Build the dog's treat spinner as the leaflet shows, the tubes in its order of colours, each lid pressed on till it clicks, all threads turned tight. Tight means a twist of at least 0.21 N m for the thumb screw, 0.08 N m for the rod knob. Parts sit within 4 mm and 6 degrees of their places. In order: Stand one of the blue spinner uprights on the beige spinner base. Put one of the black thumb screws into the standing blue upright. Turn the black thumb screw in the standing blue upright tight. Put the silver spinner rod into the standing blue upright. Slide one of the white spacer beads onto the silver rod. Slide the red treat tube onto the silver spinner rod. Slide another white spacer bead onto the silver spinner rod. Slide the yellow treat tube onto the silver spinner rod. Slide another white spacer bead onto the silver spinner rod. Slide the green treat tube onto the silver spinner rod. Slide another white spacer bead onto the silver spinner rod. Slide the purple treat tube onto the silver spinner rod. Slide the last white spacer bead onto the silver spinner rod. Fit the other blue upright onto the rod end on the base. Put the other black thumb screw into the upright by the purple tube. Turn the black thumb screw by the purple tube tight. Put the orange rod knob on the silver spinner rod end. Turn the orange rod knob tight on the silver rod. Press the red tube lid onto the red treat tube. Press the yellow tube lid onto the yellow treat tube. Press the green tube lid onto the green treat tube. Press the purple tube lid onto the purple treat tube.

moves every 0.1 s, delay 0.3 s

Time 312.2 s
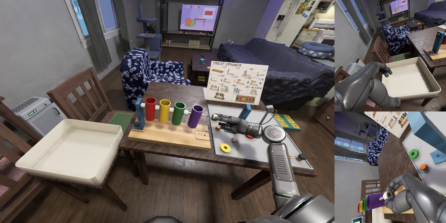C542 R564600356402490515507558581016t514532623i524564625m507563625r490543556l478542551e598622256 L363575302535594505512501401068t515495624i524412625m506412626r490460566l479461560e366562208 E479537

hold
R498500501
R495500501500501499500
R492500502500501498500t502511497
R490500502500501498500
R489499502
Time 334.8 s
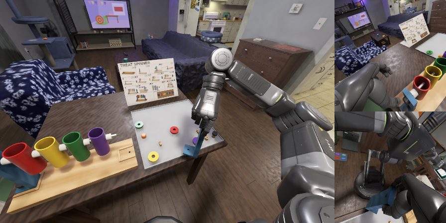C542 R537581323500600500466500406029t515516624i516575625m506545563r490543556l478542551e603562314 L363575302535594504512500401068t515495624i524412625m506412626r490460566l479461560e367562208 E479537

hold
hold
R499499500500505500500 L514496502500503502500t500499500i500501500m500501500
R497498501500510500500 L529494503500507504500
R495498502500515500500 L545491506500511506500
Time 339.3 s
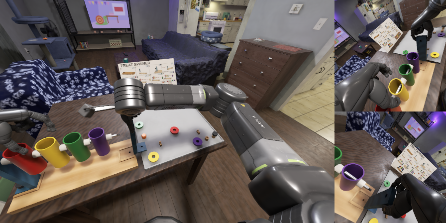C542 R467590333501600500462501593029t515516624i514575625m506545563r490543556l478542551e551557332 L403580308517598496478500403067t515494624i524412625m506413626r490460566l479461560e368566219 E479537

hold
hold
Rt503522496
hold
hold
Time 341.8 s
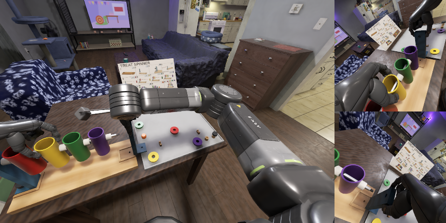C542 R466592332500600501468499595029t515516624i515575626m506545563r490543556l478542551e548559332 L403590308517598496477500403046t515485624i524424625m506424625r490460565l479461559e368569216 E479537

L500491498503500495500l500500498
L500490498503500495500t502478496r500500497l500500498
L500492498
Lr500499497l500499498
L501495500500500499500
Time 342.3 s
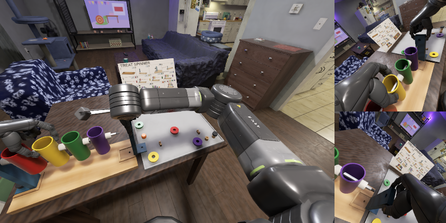C542 R466592332500600501468499595029t515516624i515575626m506545563r490543556l478542551e548559331 L403588307523597498477504403045t515484624i524425625m506424625r490460561l479460555e368569214 E479537

hold
Lr500499499l500499499
hold
hold
Lr499499499l500499499
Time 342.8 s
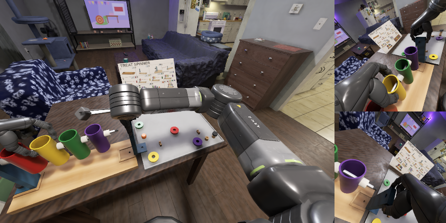C542 R466592332500600501468499595029t515516624i515575626m506545563r490543556l478542551e548559331 L403587307525597499477505403045t515485624i524425625m506424625r490459557l479459552e368568213 E479537

hold
hold
hold
hold
R500499499500497499500 L501498499500500501500
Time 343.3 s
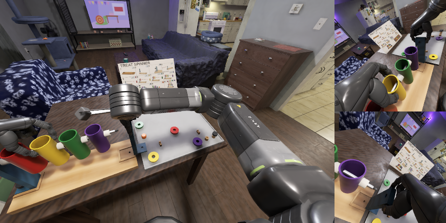C542 R466592332500600501468499595029t515516624i515575626m506545563r490543556l478542551e548559332 L403587307525597499477505403045t515485624i524425625m506424625r490458556l478458551e368568213 E479537

R499499499500493498500 L502499499
R496499498
R493498496
R490499494
R488499494 Lt503477496i498511498m500511498r500499500
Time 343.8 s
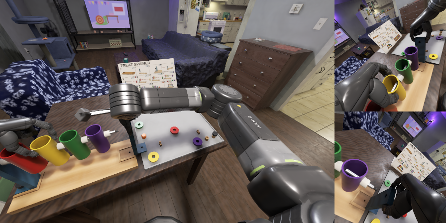C542 R465592332502600501463500593029t515516624i515575626m506545563r490543556l478542551e548558332 L403587307524597499477505403045t515485624i524425625m506424625r489458556l478458551e368568213 E479537

R486499493
R486499493t500522495i503477494
R484498492
R484498492e482495497
R485498492e483492497
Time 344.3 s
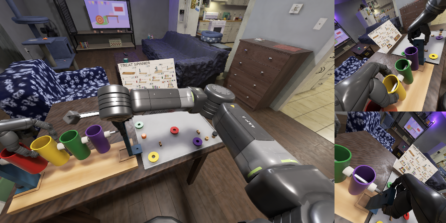C542 R459592329502600501463500593029t515516624i515575626m506545563r490543556l478542551e542558331 L403587307524597499477505403045t515485624i524425625m506424626r490457556l478458551e368568213 E479537

R488499494e488490498
R491499495e490490498
R495498497e494491499
R498499498t503523496e497495499 L501499500
R500501498
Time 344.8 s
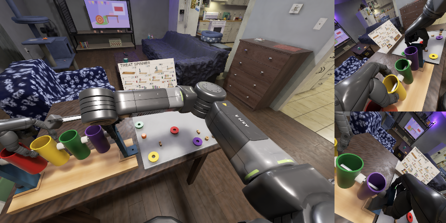C542 R451592326502600501463500593029t514515624i515574625m506545563r490543556l478542551e535556330 L403587307524597499477505403045t516485624i524425625m506425626r490457556l478458551e368568213 E479537

hold
R501500499 L502499499
hold
hold
hold
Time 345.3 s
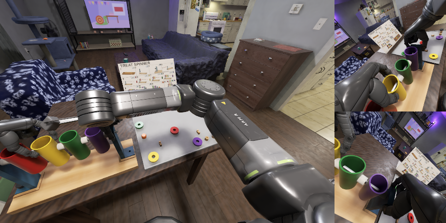C542 R450593326502600501463500593029t514515624i515574625m506545563r490543556l478542551e533554329 L403588307524597499477505403045t516485624i524425625m506425626r490457556l478458551e368569214 E479537

hold
hold
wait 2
Rt502512499i501489498 L501500499t501488499i499506500m500505499
Rt499500500i500499500 Lt499500500i500501500m500501500
Rt500499500i500501500 Lt500501500i500499500m500499500
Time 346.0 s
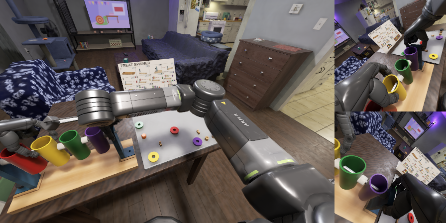C542 R450593326502600501463500593029t514515624i515574625m506545563r490543556l478542551e533554329 L403588307524597499477505403045t516485624i524425625m506425626r490457556l478458551e368569214 E479537

Rt500499500i500502500 Lt500501500i500498500m500498500
Rt500498500i500502500 Lt500501500i500497500m500498500
Rt500498500i500502500 Lt500502500i500497500m500497500
Rt501493500i500508500m500499504r500499504l500499503 Lt500505500i500494500m500493500r500502503l500502503
Rt501495500m500499506 Lt500504500r500503504l500501503
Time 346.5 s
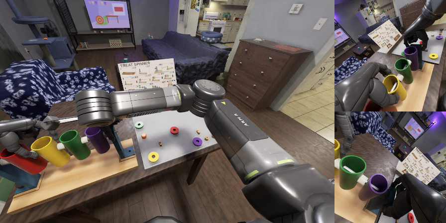C542 R450593326502600501463500593033t514513624i515577625m506545563r490543556l478542551e533554329 L403588307524597499477505403050t516487625i524422626m506423626r490457556l478458551e368569213 E479537

Rt501497500m500500506r500498507l501498506 Lt499502500r500502506l500501503
Rm500500506 Ll501502504
Rt500501500m500500505r500501503l500500503
Rm500499504r500500502l500500502 Lr500500502l501501503
Rr500500502l500500502 Lr500500502
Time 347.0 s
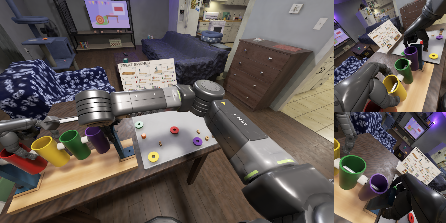C542 R450593326502600501463500593042t515507624i515585625m506544569r490541562l479540556e533554329 L403588307524597499477505403060t515491625i524416626m506416626r490460561l478459554e368569213 E479537

Rm500500501r500499502 Lr500500502l500500502
Rm500500501 Lr500500502
R501497499t500502500i500498500 L502497500l500500502
R502486500t500504500i500495500 L501490500
R506475502500499501500t500504500 L501480500
R522477512498497503500t500504500i500495500 L501470499
R540490522496495505500t500504500i500495500 L502465499
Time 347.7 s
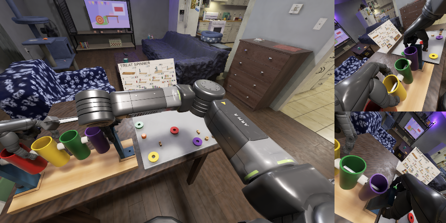C542 R450593326502600501463500593040t515509624i515585625m506543574r490541566l478540559e533554329 L403588307524597499477505403060t515491625i524416626m506416626r490460566l478461559e368569214 E479537

R552504530495494506500e570513507 L503466500
R553513530495494507500t500504500i500498500e573517501 L503472500
R552517529495494506500t500504499i500495499 L501484499
R551518528495493506500t500501500i500500499
R551518529495493506500t500501500i500501500 L500498499
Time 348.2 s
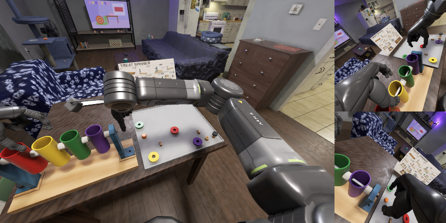C542 R462587333497600497458501591030t515515624i515577626m506543574r490541566l478540559e550554332 L403575307524597499477505403060t515491625i524416626m506415626r490460566l478461560e368566218 E479537

R551518529496494507500t500499501
R552518529495494507500
R553518527495494507500e552505472
R554518523495494506500
R555519518495494506500
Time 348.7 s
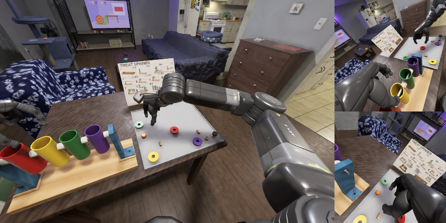C542 R486596347487598488447504585027t515517624i515576625m506543574r490541566l478540559e584563325 L403571307524597499477505403060t515491625i524416626m506415626r490460566l478461560e368564219 E479537

R556518512495494507500
R558518509495494507500
R558517505496494506500
R558518502496494506500
R558518500495494506500
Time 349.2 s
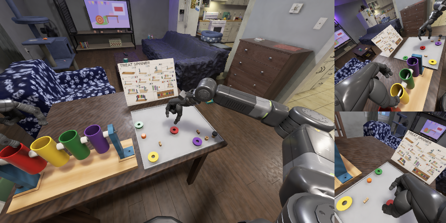C542 R513605357478595477438504579028t515517625i515576625m506543574r490541566l478540559e607565310 L403571307524597499477505403060t515491625i524416626m506415626r490460566l478461560e367564220 E479537

R558518500495493506500
R558517500495493506500
R558517501495493506500
R558517500495493506500
R556517500496494506500
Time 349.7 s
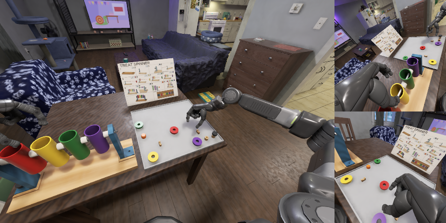C542 R541614358471590467430503572028t515517625i515576625m506543574r490541566l478540559e619563296 L403571307524597499477505403060t515491625i524416626m506415626r490460566l478461560e367564220 E479537

R549515500496495506500
R537511500497495504500
R521506500498497502500
hold
hold
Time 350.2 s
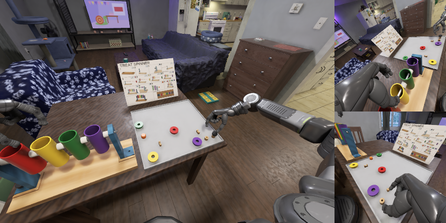C542 R568623358465583458423500564028t515517625i515576625m506543574r490541566l478540559e621564293 L403571307524597499477505403060t515491625i524416626m506415626r490460566l478461560e367564220 E479537

hold
hold
hold
R500499499
hold
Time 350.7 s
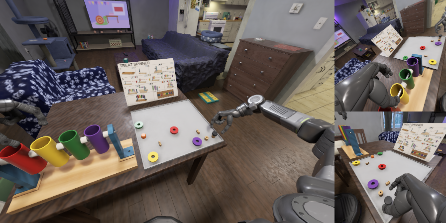C542 R574624358464582455422500562028t515517625i515576625m506543574r490541566l478540559e620566294 L403571307524597499477505403060t515491625i524416626m506415626r490460566l478461560e367564220 E479537

hold
hold
L499500499
R499498499 L498500499
hold
hold
R499499500 L499500498
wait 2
R499511500500499500500e497502503
R499522500e494506507
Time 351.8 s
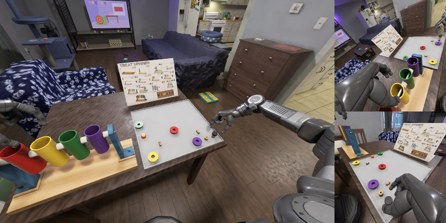C542 R574624358465582455422500562028t515517625i515576625m506543574r490541566l478540559e620566294 L402571307524597499477505403060t515491625i524416626m506415626r490460566l478461560e367565219 E479537

R498524500
R500516500
R500508499
R500502499 L499499499
hold
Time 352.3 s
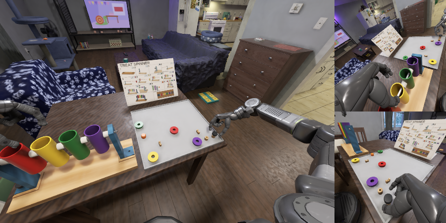C542 R573631359465582455421500561028t515517625i515576625m506543574r490541566l478540559e619568296 L402571307524597499477505403060t515491625i524416626m506415626r490460566l478461560e367565219 E479537

Rt500504499i500497500
Rt500510499i500492500
Rt500513500i500488500
Rt500511500i500488500
Rt500501500i500498500
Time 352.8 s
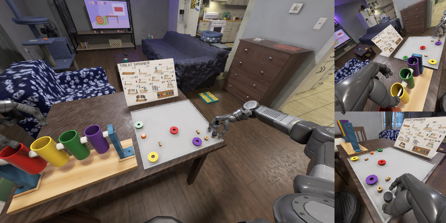C542 R573633359465582455421500562025t515519624i515575625m506543574r490541566l478540559e618569296 L402571307524597499477505403060t515491625i524416626m506415626r490460566l478461560e367565219 E479537

Rt501505498i501495498m500500498r500500499l501500499
Rt501512496i502488496m500500497r500500497l501500497
Rt501515495i502486495m500500497
Rt501517495i502484495m500500497r500500497
Rm500500497r500500497l500500498
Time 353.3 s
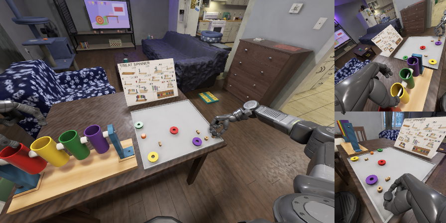C542 R573633359465582455421500562013t515527624i515566625m507543573r490541565l479540559e618569296 L402571307524597499477505403060t515491625i524416626m506415626r490460566l478461560e367565219 E479537

Rt502516496m500500497l500500498
Rm500500497r500500497l500501498
hold
Rm500500497r500501497l500501498
R499492499
R499479499m500500497l500501498
R489471496m500501498r499501498l500501498
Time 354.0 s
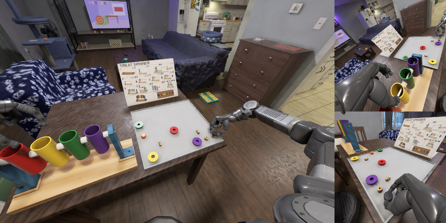C542 R573633359465582455421500562012t515528624i515565625m507544567r490540559l479540554e618569296 L402571307524597499477505403060t515491625i524416626m506415626r490460566l478461560e367565219 E479537

R471471492500501500500
R454479487500502500500
R447488485500503500500
R445495485
R444498485501503501500
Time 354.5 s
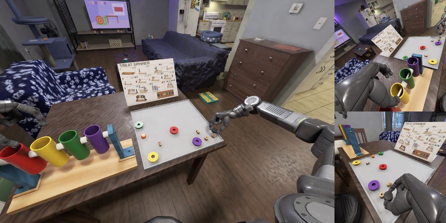C542 R568625358465582455421500562012t515528624i515565625m507544564r490542556l478542551e620565294 L402571307524597499477505403060t515491625i524416626m506415626r490460566l478461560e367565219 E479537

R444498485501503501500
R445498484500503500500
R444498484500502500500e489507514
R444498485501502500500e487505517
R445498485501503500500
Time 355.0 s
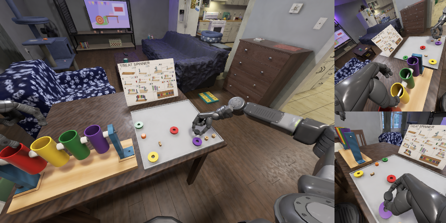C542 R542622351463582457424500565012t515528624i515565625m507545563r490542556l478542551e620565294 L402571307524597499477504403060t515491625i524416626m506415626r490460566l478461560e367565219 E479537

R445498485
R445498485500503500500
R444499485500503500500
R444499484500503500500
R444498484501503500500
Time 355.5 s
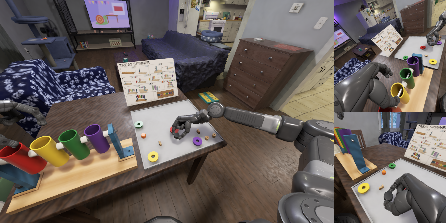C542 R514621344462583459427500568012t515528624i515565625m507545563r490542556l478542551e613569302 L402571307524597499477505403060t515491625i524416626m506415626r490460566l478461560e367564219 E479537

R445498485501503500500
R446498485500503500500e460511523
R445499485500503500500e456512522
R445498485501503500500e453513519
R452502486e457515514 L501499499
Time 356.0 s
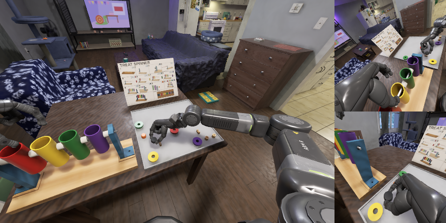C542 R487621337460583461430500571012t515528624i515565625m507545563r490542556l478542551e598575315 L402571307524597499477505403060t515491625i524416626m506415626r490460566l478461560e367564219 E479537

R462505489501502500500e465514508
R477507493e477511504
R490503496500501501500e489506501
hold
R502499500
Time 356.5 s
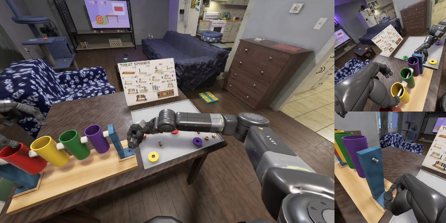C542 R462622330459583462432500574012t515528624i515565625m507545563r490542556l478542551e577581323 L403571307524597499477505403060t515491625i524416626m506415626r490460566l478461560e368564219 E479537

hold
hold
hold
hold
hold
hold
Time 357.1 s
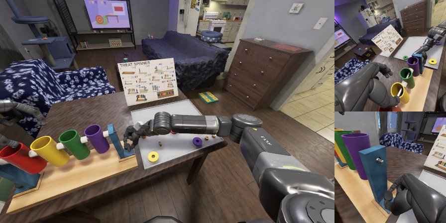C542 R459623329458583463433500574012t515528624i515565625m507545563r490542556l478542551e575583323 L403571307524597499477505403060t515491625i524416626m506415626r490460566l478461560e368564219 E479537

hold
hold
R502499500
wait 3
Re499506497
Re499518492
Re497529488
Re495534485
Rt501516496m500501499r500501500e493534483
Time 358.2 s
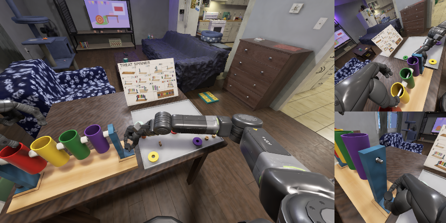C542 R459623330458583463433500574012t515528624i515565625m507545563r490542556l478542551e575583323 L403571307524597499477505403060t515491625i524416626m506415626r490460566l478461560e368564219 E479537

Re491533482
Re489533481
Re487532479
Re484531478
Re481530476
